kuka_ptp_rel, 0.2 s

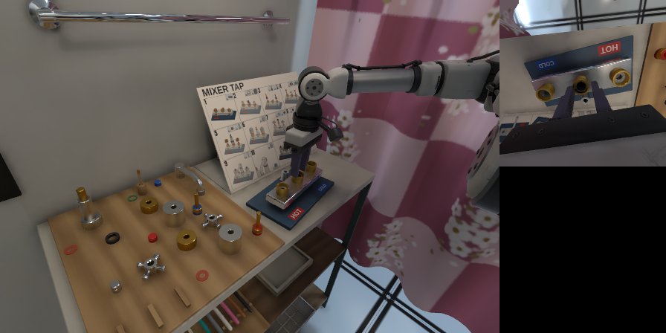R joints 74 95 -96 123 91 -83 32, 632 -87 92, -1 0 -100, -30 95 0, 33. Torso joints 654. Base. Camera 232 351 451, 70 -49 -53, -54 -84 5

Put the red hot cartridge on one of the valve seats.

PTP_REL {A1 -1.93, A2 1.07, A3 0.84, A4 2.55, A5 1.11, A6 0.01, A7 4.40}
